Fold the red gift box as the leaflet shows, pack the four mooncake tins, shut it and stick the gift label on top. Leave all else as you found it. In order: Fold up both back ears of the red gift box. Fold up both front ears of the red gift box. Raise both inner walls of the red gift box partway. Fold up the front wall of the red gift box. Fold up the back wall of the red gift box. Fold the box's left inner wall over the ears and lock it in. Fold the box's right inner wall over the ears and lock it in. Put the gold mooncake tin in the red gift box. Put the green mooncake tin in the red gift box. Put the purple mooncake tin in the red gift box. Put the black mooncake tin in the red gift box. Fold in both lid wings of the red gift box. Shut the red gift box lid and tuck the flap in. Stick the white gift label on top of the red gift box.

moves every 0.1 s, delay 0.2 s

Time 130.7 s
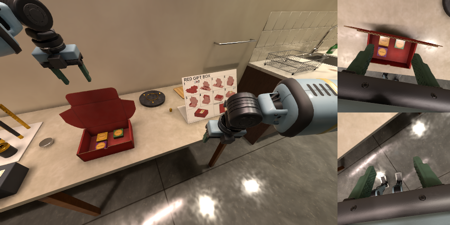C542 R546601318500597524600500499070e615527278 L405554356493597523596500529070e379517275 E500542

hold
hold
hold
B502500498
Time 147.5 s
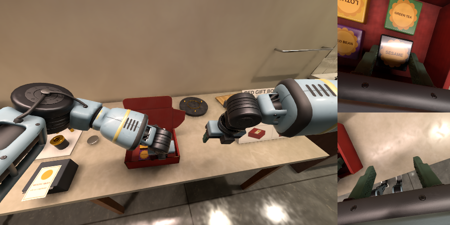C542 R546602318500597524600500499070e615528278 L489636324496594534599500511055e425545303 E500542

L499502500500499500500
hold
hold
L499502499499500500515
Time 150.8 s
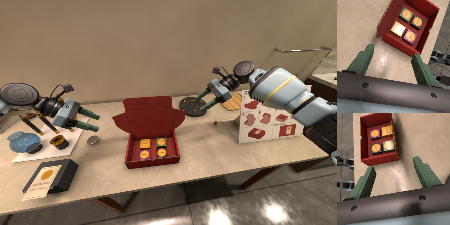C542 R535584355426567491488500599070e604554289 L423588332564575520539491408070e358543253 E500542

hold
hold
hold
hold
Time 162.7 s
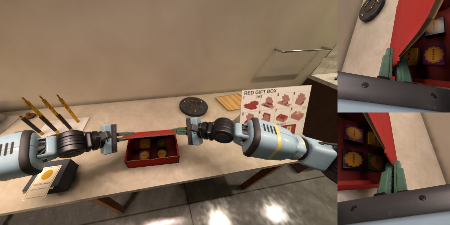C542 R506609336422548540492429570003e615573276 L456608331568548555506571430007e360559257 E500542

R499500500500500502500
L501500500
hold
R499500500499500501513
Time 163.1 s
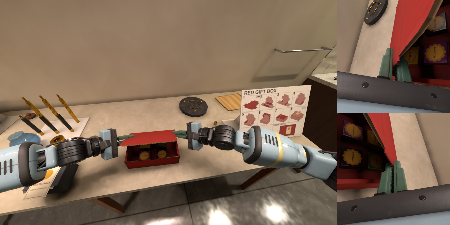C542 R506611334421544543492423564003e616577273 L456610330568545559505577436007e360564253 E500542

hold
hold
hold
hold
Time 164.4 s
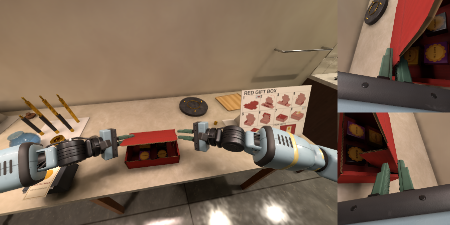C542 R511607331421543543493424564016e622572269 L456610330568544559505577436007e360564253 E500542

hold
hold
hold
R497480493501500500484
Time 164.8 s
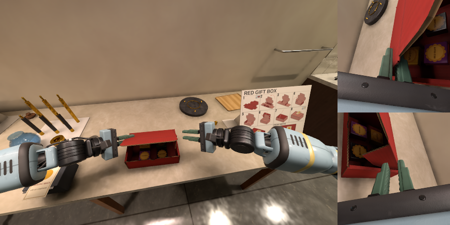C542 R517605328421543543493424564016e625569266 L456610330568544559505577436006e360564253 E500542

R492462487
R477465485
R461481485
R452491486
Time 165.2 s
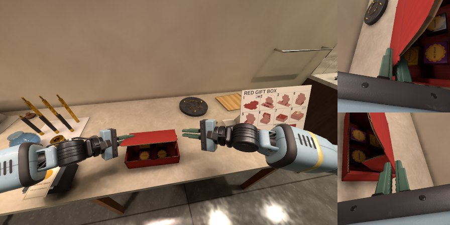C542 R515596326421543543493423563000e626567266 L456610330568544559505577436007e360564253 E500542

R451493486500500500500
R450494486
R451495486e454517526
R455498486
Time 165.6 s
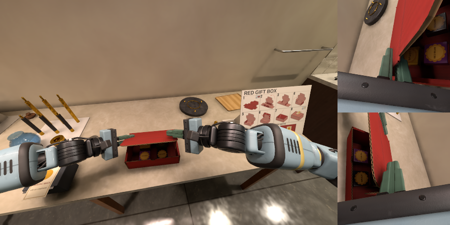C542 R496591320421543543493423564000e613576276 L456610330568544559505577436006e360564253 E500542

R460501486
R466505486
R472508486
R478514487
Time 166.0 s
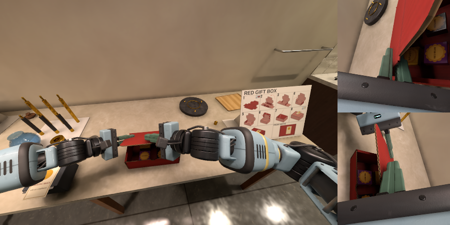C542 R476590314421543543493423564000e594583285 L456610330568544559505577436007e360564253 E500542

R484519488
R491526493
R496531499
R497534509
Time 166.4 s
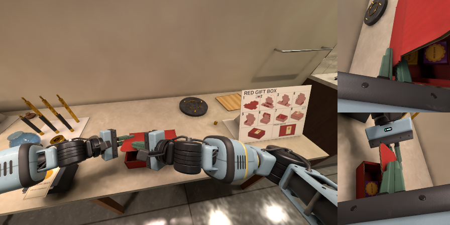C542 R466594309421543544493423563000e584589286 L456610329568544558505577436007e360564253 E500542

R497531515
R497520512
hold
hold
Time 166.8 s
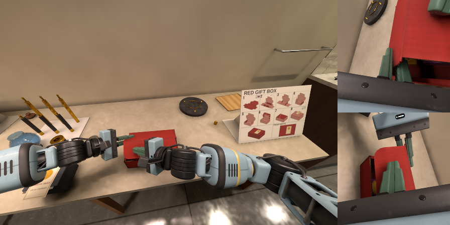C542 R465605310421543544493423563000e584595282 L455611330568544559505577437007e360564253 E500542

hold
R502510503 L502503495505500498500
R501518504 L502506493511501499500
R501521504 L502509491513501499500
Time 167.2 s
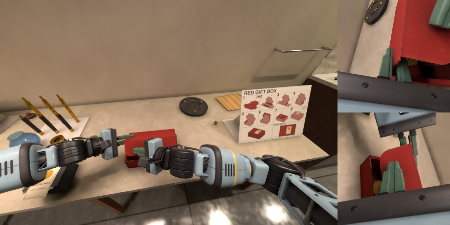C542 R464608311420543543493423564000e584595282 L456610330567544559506577436007e360564253 E500542

R501518504500501500500 L503508492513501499500
R502515503 L503508492512501499500
R502511502 L503507493510502499500
R501507503 L502506494508502499500
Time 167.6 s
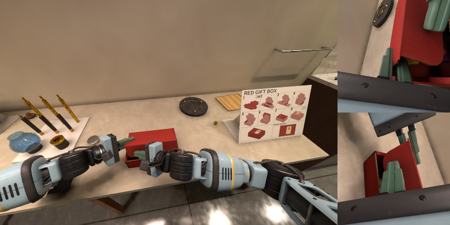C542 R464615311420543542493423564000e584599279 L456613328566534567504588452007e361576246 E500542

R501505503 L501505495507501499500
L501504496
hold
hold
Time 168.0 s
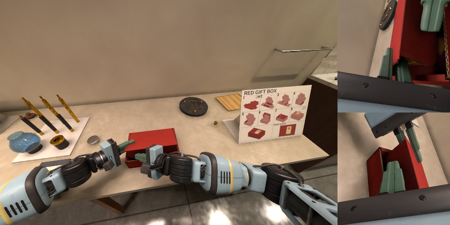C542 R465619310420543542493424564000e584601277 L456616327566525570503593463006e363585239 E500542

R507495494500501500500 L502503497502501499500
R513490485499502499500 L502504496504501499500
R517482488495505496500 L501504497
R517477496491508493500
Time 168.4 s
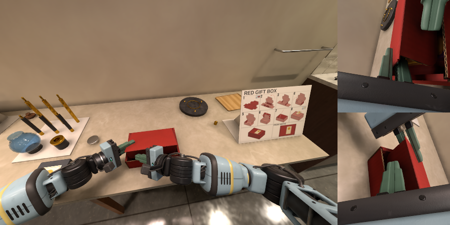C542 R465619310421544542492424565000e585601276 L456616327566525571503593464006e363587238 E500542

R516474503489510492500e497478519 L500501500500500499500
R516476506487510492500e495476520
R516482511487509492500
R516491514488509491500
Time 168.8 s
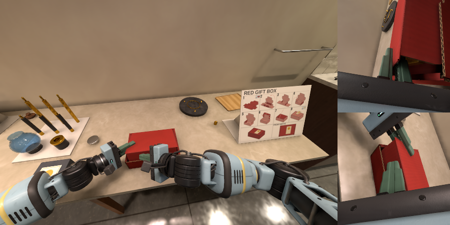C542 R472610306429555545494433574000e586596280 L457617326567522571503595468006e364589236 E500542

R516501520488509491500
R515508523488509492500
R511515519492507495500
R506517511496503497500
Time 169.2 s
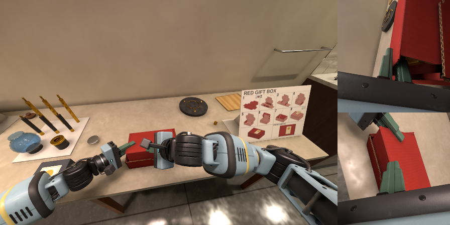C542 R478605311441569543498446584000e584588287 L457617326567522571502595468006e364589236 E500542

R503513504498501499500
hold
L499500500
hold
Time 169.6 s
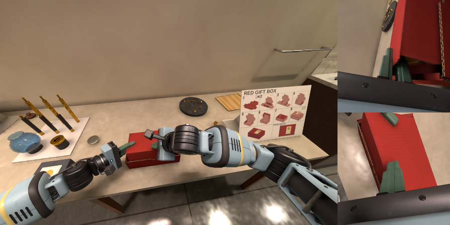C542 R483611318449577539501455590000e584588287 L457617326567522571502595468006e364589236 E500542

L499500500500500498510
hold
hold
hold
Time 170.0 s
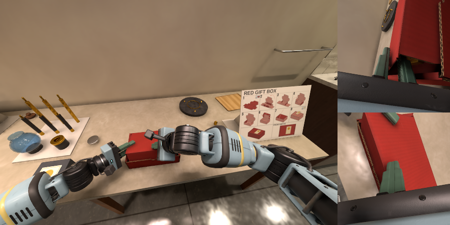C542 R483611318449577539502456590000e584588287 L456618326567522571503595468017e364589236 E500542

hold
hold
hold
hold
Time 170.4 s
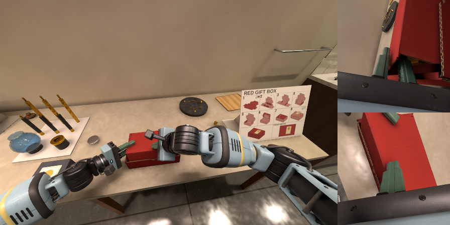C542 R483611318449577539502456590000e584588287 L457618326567522571504595468017e365590235 E500542

L493497492
L485495484
L481494480
R500503499 L482494480
R500513498 L482494481
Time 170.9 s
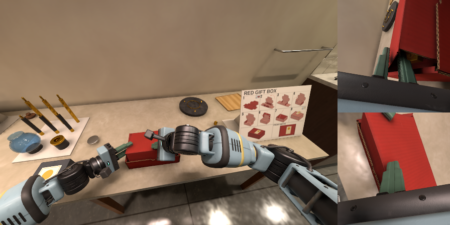C542 R483611318449577539502456590000e584588286 L453617323567522571504595468017e363588231 E500542

R500523496 L483495483
R500526496 L490497489
R500524496 L496499496500500500500
R500520497
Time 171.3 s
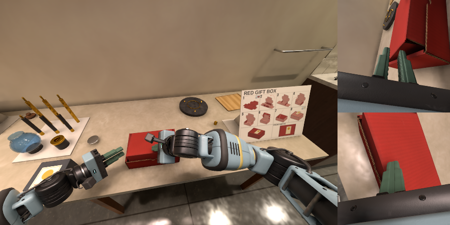C542 R483616317449577539502456590000e585591285 L446614314567522571503595468016e359583220 E500542

R500516498 L500500501
R500509499
hold
R500503499
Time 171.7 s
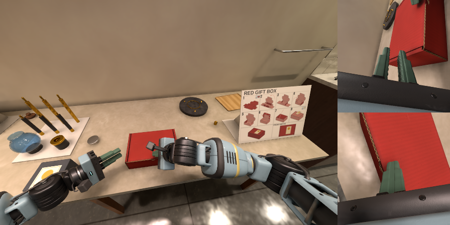C542 R483624315449576539502455589000e586595281 L445614313567522571503595468016e359582218 E500542

hold
R500501499 L498499503500499501519
R501492499 L490495520500496504500
R501481499 L480491539500492507500
R500470500 L473488549500489508500
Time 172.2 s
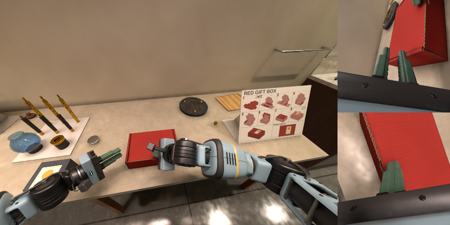C542 R483625316449576540502455589000e586595281 L445614314567522571503595468017e359582219 E500542

R500466500 L471487550500488509500e498486530
R500461500 L471487549501488510500e501493527
R500458500 L473487549501489510500e503495528
R500471499500500499500 L472486550500488509500e505496529
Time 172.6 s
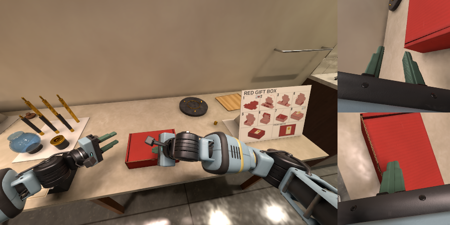C542 R483614315449577539502456590000e585590285 L434609333553528580497595468035e357575232 E500542

L473486548500489509500
L483491531500493506500
hold
hold
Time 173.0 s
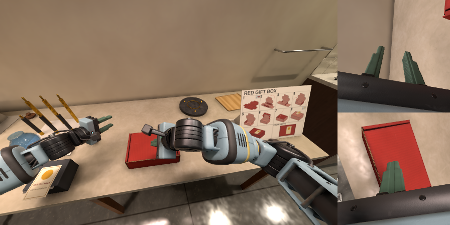C542 R483602315450577539502456590000e583584289 L423603353534534588490594468035e359573244 E500542

L500500499
hold
B495499507
B486497520
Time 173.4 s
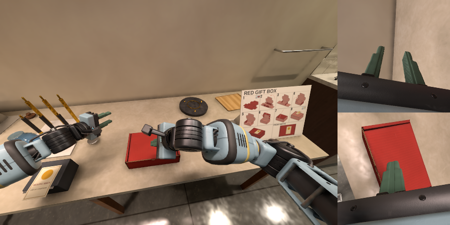C542 R483602315450577539502456590000e583585289 L421602356532534588489594467035e359573246 E500542

R500499498 B475495536
B465493550
B458492561
B453490569
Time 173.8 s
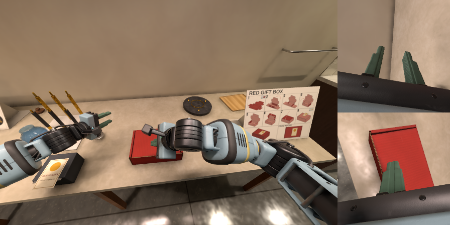C542 R483602315449577539502456590000e582584288 L421602356532535588489594467035e359573240 E500542

B450489572
B450489572
B454490568
B459491560
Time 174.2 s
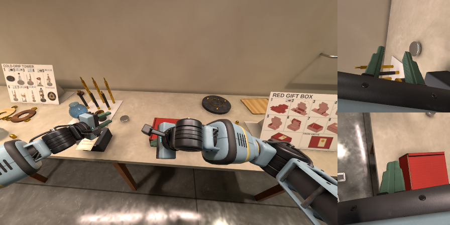C542 R483602315450577539502456590000e583585289 L421602356532534588489594467035e360573245 E500542

B467493549
B476495535
B486497520
hold
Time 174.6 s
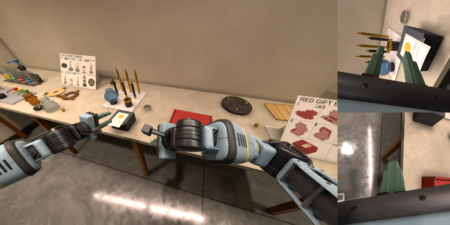C542 R483602315450577539502455589000e583585290 L421602356532534588489594468035e359573246 E500542

hold
hold
hold
hold
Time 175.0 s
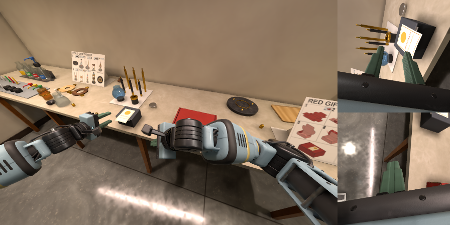C542 R483602315450577539502455589000e583585290 L421602356532534588489594468035e359573246 E500542

hold
hold
hold
R520502510497503498500 L500515501
